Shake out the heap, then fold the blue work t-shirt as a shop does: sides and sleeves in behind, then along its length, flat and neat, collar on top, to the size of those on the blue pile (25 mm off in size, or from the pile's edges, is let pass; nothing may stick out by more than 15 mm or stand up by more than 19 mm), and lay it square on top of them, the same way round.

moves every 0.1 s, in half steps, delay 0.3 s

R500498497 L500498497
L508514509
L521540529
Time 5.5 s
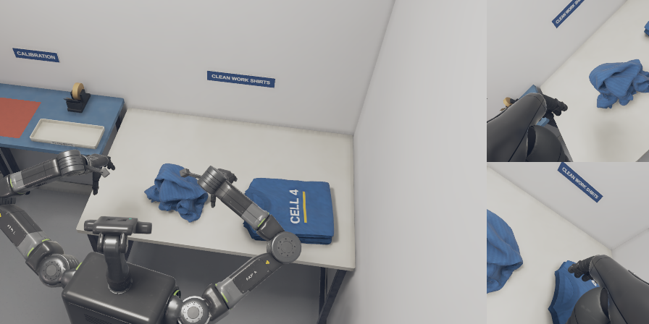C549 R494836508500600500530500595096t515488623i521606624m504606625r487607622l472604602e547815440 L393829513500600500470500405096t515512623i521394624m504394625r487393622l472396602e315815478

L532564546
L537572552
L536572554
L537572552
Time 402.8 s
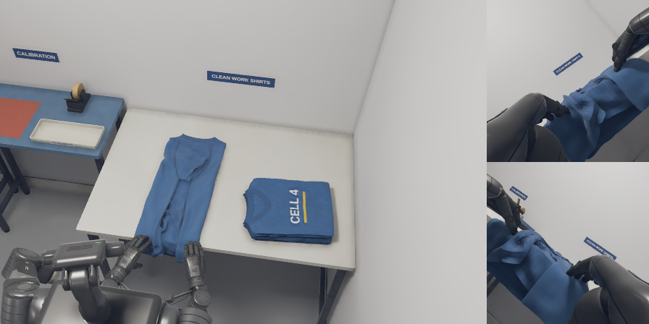C549 R466913484486568572487427567095t515490624i521598626m504603625r487604621l472602603e483880359 L422913489531569566470572438095t515509624i521402626m504397625r487396622l472399604e339849438

hold
hold
Li500501500
Lm500502500
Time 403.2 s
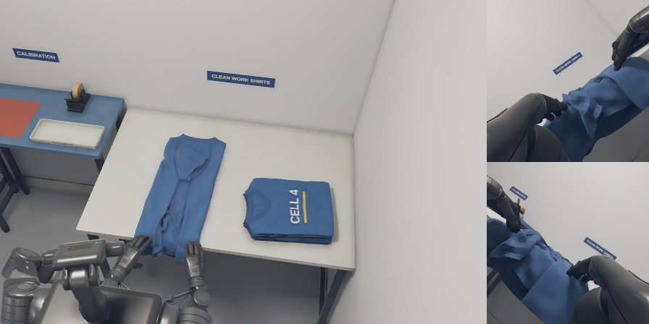C549 R466913484486568572487427567095t515490624i521598626m504603626r487604621l472602603e483880359 L422914489530569565470572437096t515509624i521394624m504396625r487396622l472399604e339849438

hold
Rm499498500
Li500499500m501502500
hold
Ri499491502m500499500
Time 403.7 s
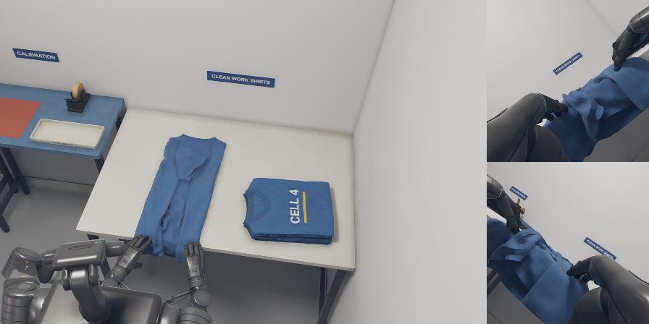C549 R466913484486568572487427567095t515490624i521598626m504603626r487604621l472602603e483880359 L422913489530569565470572437096t515509624i521397625m504396625r487396622l472399604e339849438

hold
hold
Ri500492501 Lm500502501
Ri500493501 Li499501500
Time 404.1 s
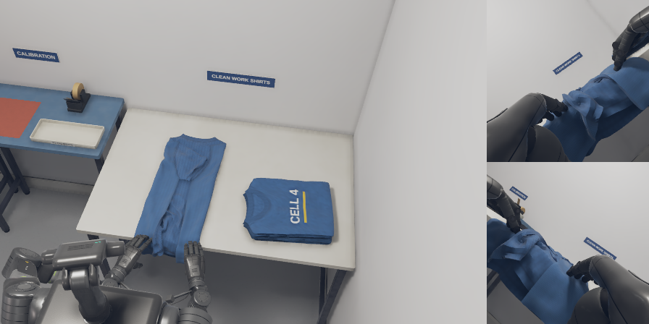C549 R466913484486568572487427567095t515490624i521598627m504603625r487604621l472602603e483880359 L422914489530569565470572437096t515509624i521396625m505397625r487396622l472399604e339849438

Ri500494501r501500500 Lm499502501
Ri500494501 Li499502500
Ri500494501
Ri500494501
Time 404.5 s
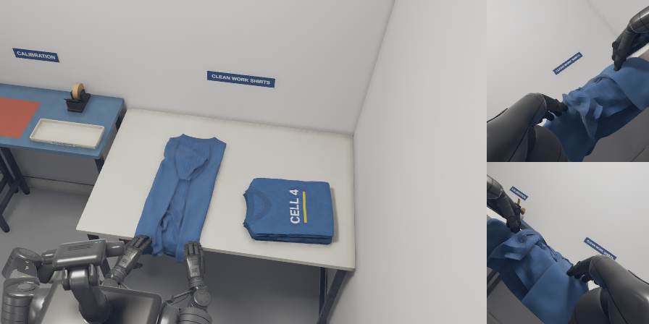C549 R466913484486568572487427567095t515490624i521598626m504603625r487604621l472602603e483880359 L422914489530569565470572437096t515509624i521396625m504396625r487396622l472399604e339849438

Li501499499
Rr499500500 Lm500502500
Li501498499
hold
Ri500493501
hold
Ri500492502m500498501 Li500497498
Rt500502501i500491503m500496501r500498500l501499501 Li500496498
R503510503503500500500t500499500i500492502m500499501r500501500l500501500 L501506504505500496500t500501500i500494498m500501501r500499500l500498499
R501516504513502503500e421498510 L499510506513498494500i500494497
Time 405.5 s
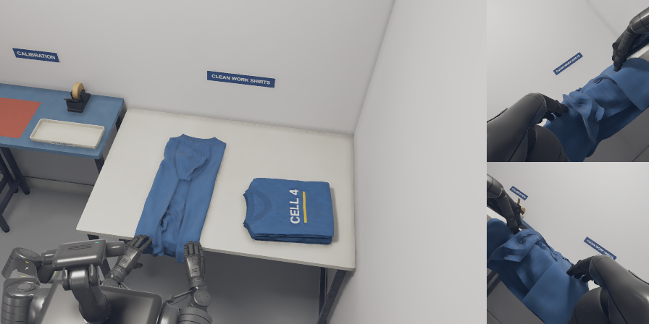C549 R466913484486569571487427567096t515490624i521598626m504604625r487604621l472602603e483880359 L422913489531569565470572438096t515509624i521398625m504397625r487396622l472399604e339849438

R498518504514504501500i499496500l500501499e431498510 L499510506515498493500
Ri499499500e488500504 L500504503509498495500m500501500
Ri500501500m499499500e538502500
R504508502497500500500i500503499l500499501e553504498 L504500502
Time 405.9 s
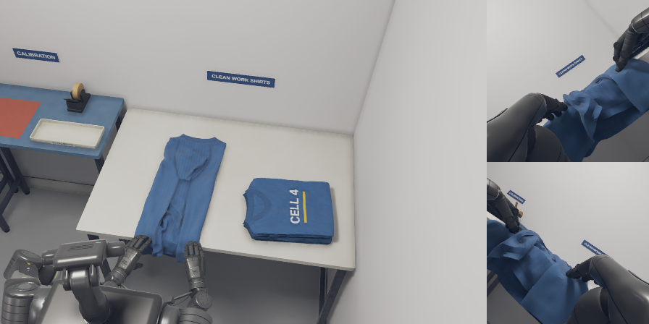C549 R466913484485565574488424564095t515490624i521595627m504604626r487605621l472603603e476880359 L422914489532566568472575440096t515510624i521394624m504396626r487395622l472398603e340851438

Ri501503499e550502501 Li500499500
Ri500503499m500499500l500499501e545502502 Li501500500
Ri500504499l500501500e541500503
Ri500506498e538500505 Li500501500m501500500
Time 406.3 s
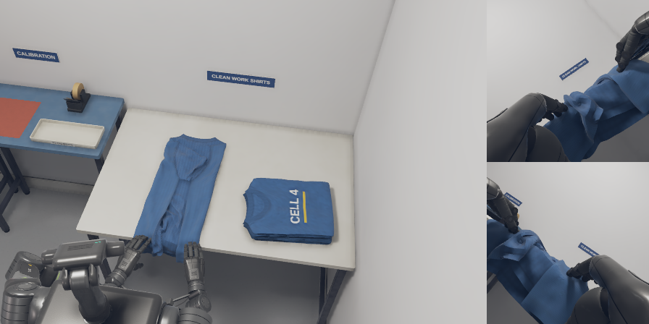C549 R466914484486561578489421560096t515489624i520597627m504605625r487605621l472603603e477880359 L422915489533562571474578443096t515510624i521396625m504396626r487395622l472397603e341853437

Ri500505498e535500505
Ri500504498e532500505
Re531500506
Ri501505498e529498507
